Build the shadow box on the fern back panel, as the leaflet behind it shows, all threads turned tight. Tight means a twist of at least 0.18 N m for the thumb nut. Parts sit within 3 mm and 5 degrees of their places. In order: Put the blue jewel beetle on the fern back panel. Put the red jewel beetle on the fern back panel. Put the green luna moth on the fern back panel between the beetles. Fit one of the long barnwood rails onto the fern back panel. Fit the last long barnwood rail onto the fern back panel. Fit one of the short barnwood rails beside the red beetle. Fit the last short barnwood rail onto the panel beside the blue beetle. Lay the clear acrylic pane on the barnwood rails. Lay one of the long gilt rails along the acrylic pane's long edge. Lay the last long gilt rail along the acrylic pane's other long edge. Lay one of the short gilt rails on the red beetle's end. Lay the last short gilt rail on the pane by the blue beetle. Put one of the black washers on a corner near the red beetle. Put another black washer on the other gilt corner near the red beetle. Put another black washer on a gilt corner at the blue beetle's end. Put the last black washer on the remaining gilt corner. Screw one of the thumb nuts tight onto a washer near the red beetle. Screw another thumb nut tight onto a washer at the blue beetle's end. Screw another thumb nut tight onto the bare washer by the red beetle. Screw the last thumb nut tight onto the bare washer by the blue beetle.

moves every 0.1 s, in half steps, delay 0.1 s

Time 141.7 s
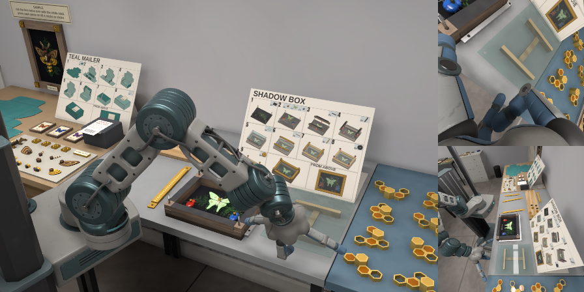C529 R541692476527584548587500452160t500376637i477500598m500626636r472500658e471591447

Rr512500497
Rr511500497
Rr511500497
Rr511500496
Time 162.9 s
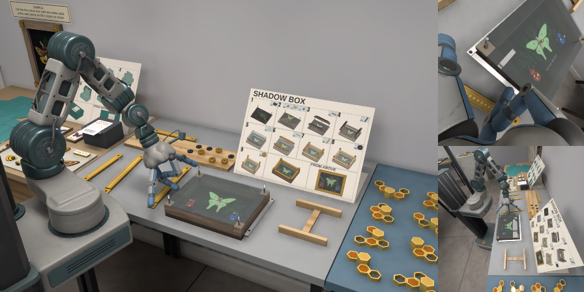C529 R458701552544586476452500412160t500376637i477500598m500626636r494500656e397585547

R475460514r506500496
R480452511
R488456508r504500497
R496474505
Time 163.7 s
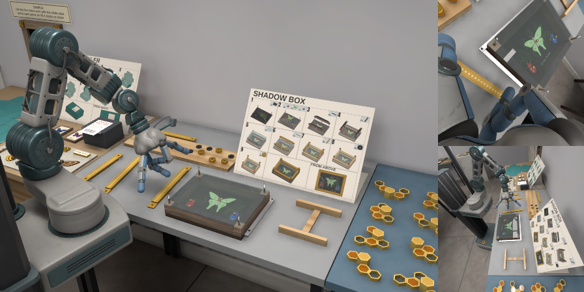C529 R452690555544586476452500412160t500376637i477500598m500626636r498500652e389580541

Rt500533519i565500560m500460522r426500508
Rt500526518i606500559m500473518r419500508
Rt500517510i597500537m500485508r437500501
Rt500505504i569500506m500497503r466500495
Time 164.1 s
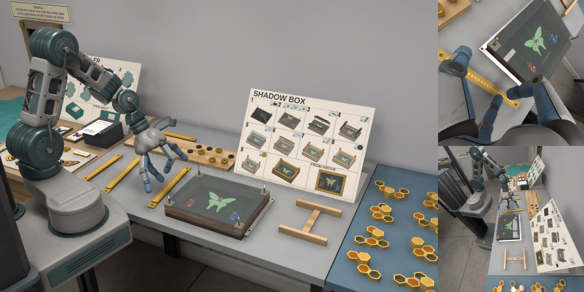C529 R452690555544586476452500412160t500401654i521500653m500597655r445500664e389580542

Ri533500494r481500494
Ri517500495
Rt500501500i508500497
hold
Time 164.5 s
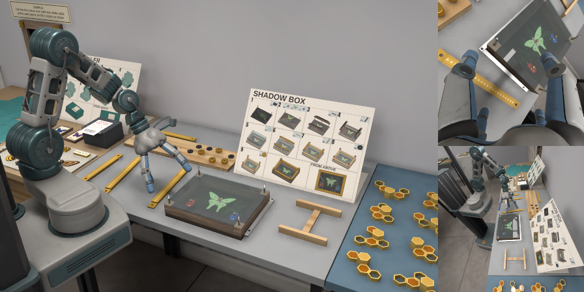C529 R452690555544586476452500412160t500406658i590500659m500594657r409500658e389580542

Rt500502499i502500498m500503498r499500499
Rt500513503i491500502m500495501r510500503
Rt500529506i484500505m500484505r516500505
Rt500529506i484500505r516500505
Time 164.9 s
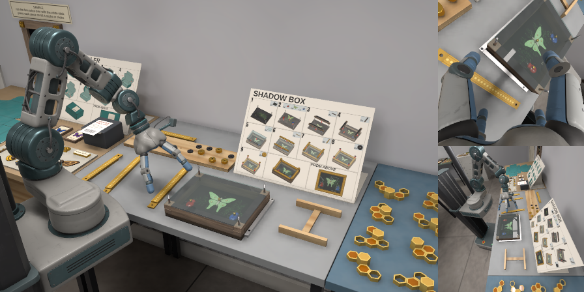C529 R452690555544586476452500412159t500414659i589500658m500592657r411500658e389580541

Rt500530503i483500504m500483505r517500504
Rt500522499i483500503m500483503r517500503
Rt500516497i483500502m500483502r517500502
Rt500512496i483500501m500484502r516500501
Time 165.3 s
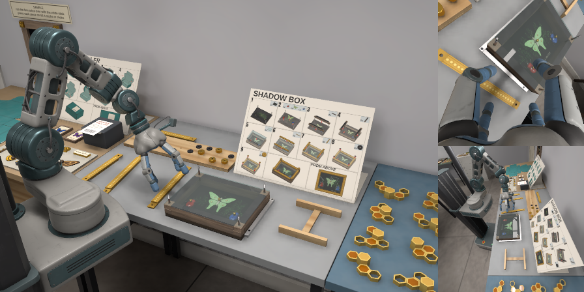C529 R452690555544586476452500412103t500450663i569500663m500572663r431500663e389580542

Rt500511495i486500500m500486500r513500500
Ri489500500m500489500r510500500
Ri492500499m500492499r508500499
Ri493500499m500493499r507500499
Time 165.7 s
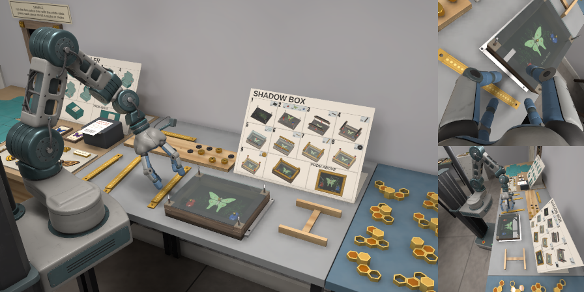C529 R452690555544586476452500412074t500462657i553500664m500556664r446500664e389580542

Ri495500498m500494498
Ri495500498m500494498r505500498
Ri495500498m500494498r505500498
R501500498i495500498m500494498r505500498
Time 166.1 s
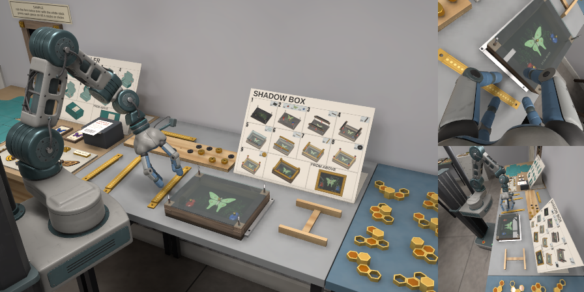C529 R452690555544586476452500412066t500463657i546500662m500548662r453500662e389580542

Ri494500498m500494498r505500498
R501500498i495500498m500494498r505500498
Ri495500498m500494498r505500498
Ri496500498m500495498r505500498
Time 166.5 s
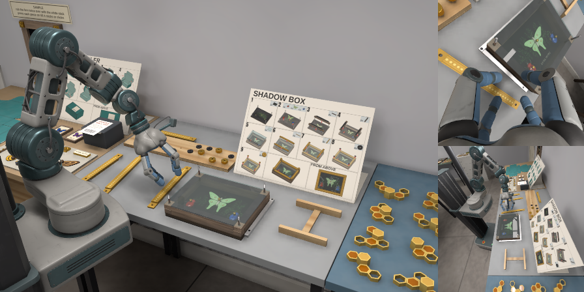C529 R452690555544586476452500412060t500463657i540500659m500542660r458500660e389580541

Rm500496498r504500498
R501500507499492508500t500501500i494500498m500492498r508500498
R504498517498478521500t500505498i488500496m500488496r513500496
R508498529497458533500t500502500i495500499m500495499r505500499
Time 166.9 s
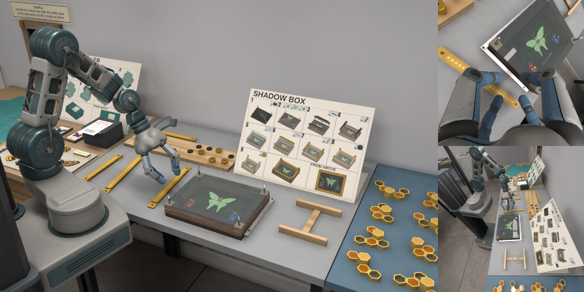C529 R452690556542588477456498410053t500463657i535500657m500535658r465500658e389580541

R509500542498438547500t500506498i490500497m500491497r509500497
R509498551502426553500t500500501i505500501m500505501r495500501e547500495
R511498552508422551500t500499501e558508502
R508500544511430543500i507500502
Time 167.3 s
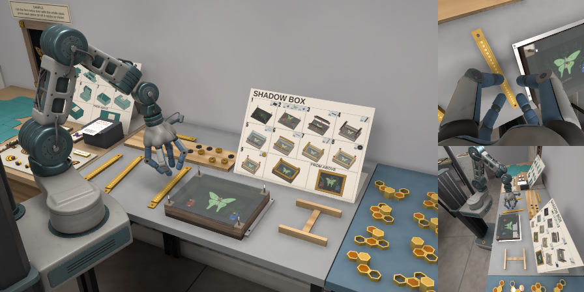C529 R453690566518598490502490401043t500467656i530500656m500530656r470500656e396579540

R508504533511448531500m500503501
R505506519510470519500i501500501
R501502507505488509500
hold
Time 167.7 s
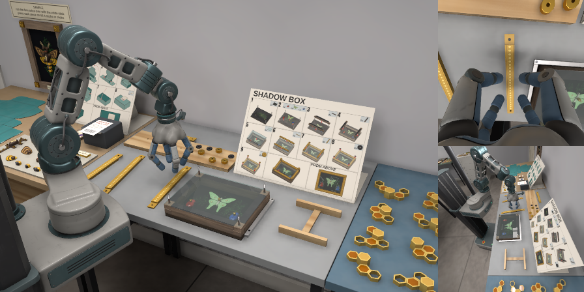C529 R453691572500600500535500406050t500466657i535500657m500534657r466500657e406580541

hold
R500518500
R500534500
R499546502
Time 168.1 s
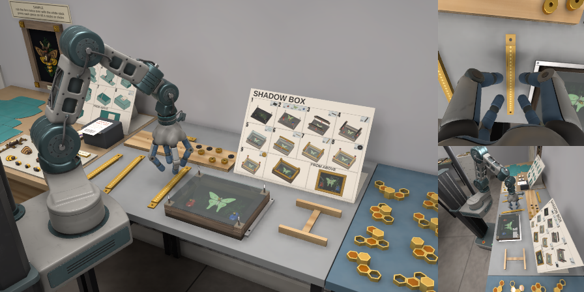C529 R453693572500600500536500407050t500466657i535500657m500535657r466500657e407581542

R499550502
R499546502
R499538502
R500528500
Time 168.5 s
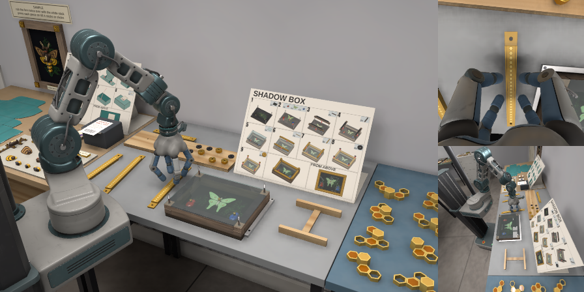C529 R453703572500600500535500406050t500466657i535500657m500535657r466500657e412584545

R500520500
R500510500
R500504500
hold
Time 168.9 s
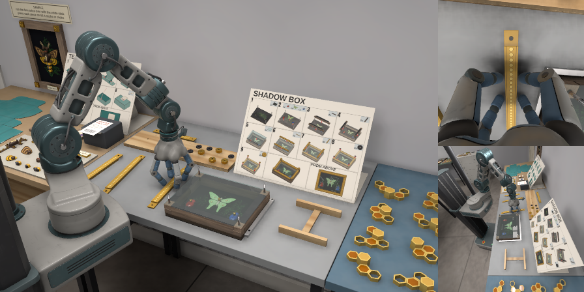C529 R453707572500600500536500407050t500466657i534500657m500535657r466500657e415586547

hold
Rt500505500i495500500m500496500r504500500
R500502500
Ri495500500m500495500
Rt500505500i495500500m500495500r504500500
Ri495500500r504500500
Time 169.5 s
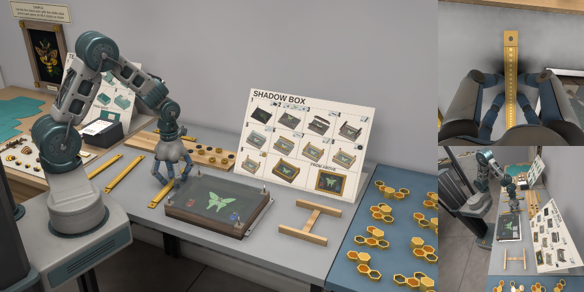C529 R453707572500600500535500407042t500470657i531500658m500531657r469500657e415586547

Rt500505500i495500500m500495500
Rt500501500i499500500m500499500r500500501
Rt500506497i490500496m500491496r508500497
R498498499t500511495i482500492m500483492r517500493
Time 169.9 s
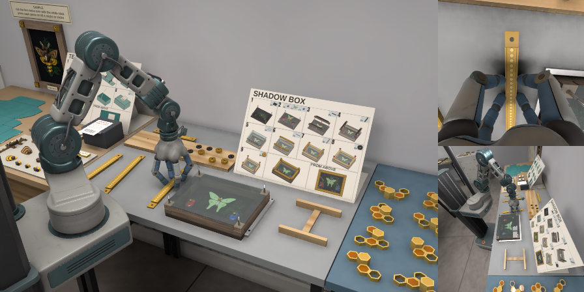C529 R454706573500600500535500407037t500472658i529500658m500529658r471500658e415586547

R498488499t500515493i476500488m500477489r523500489
R500468500m500479490r521500490
R501448498t500511495i482500491m500483492
R505420498500496500500
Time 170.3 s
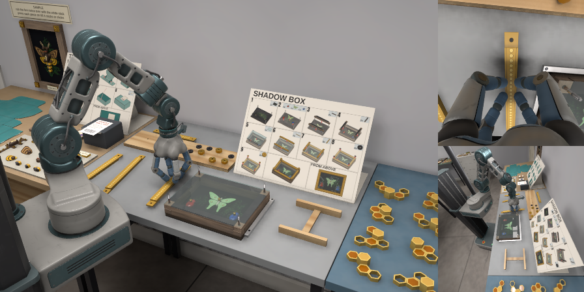C529 R453700572500600500536500407025t500478655i522500655m500522655r477500655e411583545

R513402494500488500500
R533412488500468500500
R554438479499448502500
R566464475497438501500
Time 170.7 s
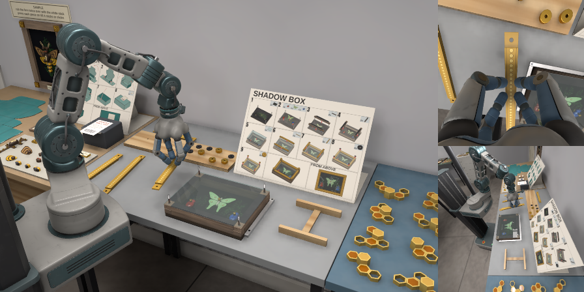C529 R458684571501600501550500414025t500478655i522500655m500522655r477500655e406579540

R569482474500436500500
R566492475500436500500e540512501
R565498472500436500500
R564500474500434500500
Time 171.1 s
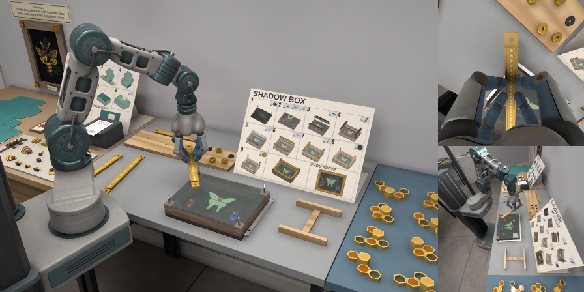C529 R472680565500600500584500446025t500478655i522500655m500522655r477500655e413579539

R566500475498434499500
R566502475498436499500
R564502474501436498500
R563502474500440500500
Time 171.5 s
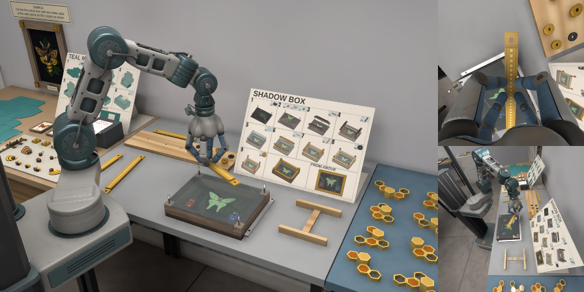C529 R487681559500600500600500496025t500478655i522500655m500522655r477500655e426582539

R557504478500446500500
R540512486501460498500
R523518490501476498500
R509512495500488500500
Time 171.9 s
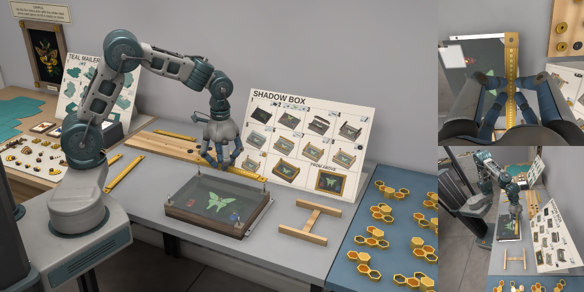C529 R496683556500600500597500526025t500478655i522500655m500522655r477500655e434584539

hold
hold
hold
hold
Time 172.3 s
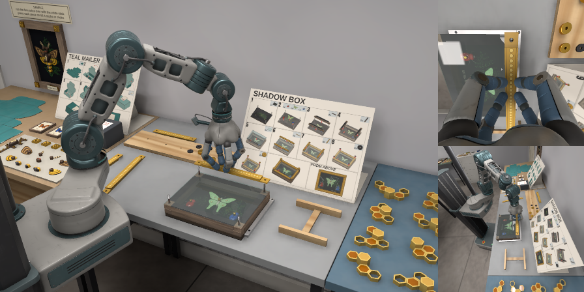C529 R497683555500600500596500528025t500478655i522500655m500522655r477500655e435585539

R499510502498500499500
R497520503499498497500
R497522503
R498516499
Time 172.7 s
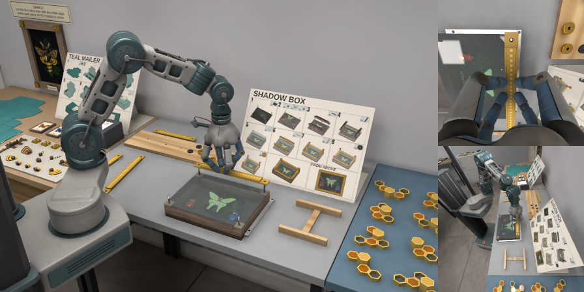C529 R496687556501600500596499529025t500478655i522500655m500522655r477500655e435585540

R500508500
hold
hold
hold
R502514501
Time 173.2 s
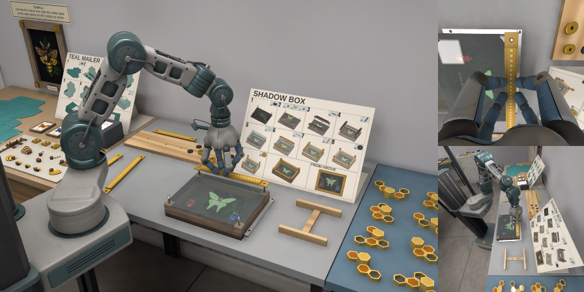C529 R496688556501600500596499529025t500478655i522500655m500522655r477500655e436586540

R501528503e513514505
R502532501e511516505
R500524500e509514504
R500512500500500500500
